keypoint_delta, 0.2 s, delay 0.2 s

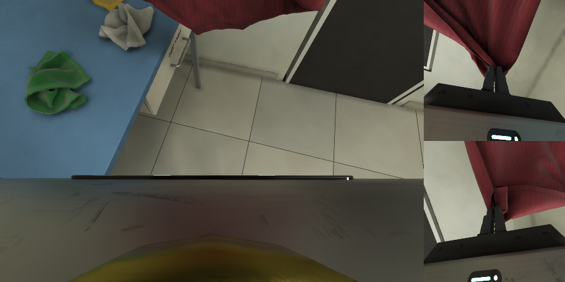R 178 -168 433, -31 34 89, -94 0 -33, 4. L -189 -238 449, 26 27 93, -96 16 22, 5. Base. Head 0 69. Camera 1334, 0 93 36, 100 0 0

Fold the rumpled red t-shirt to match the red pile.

R498500500496499499505499502 L499500499504499499496501501 B500500423
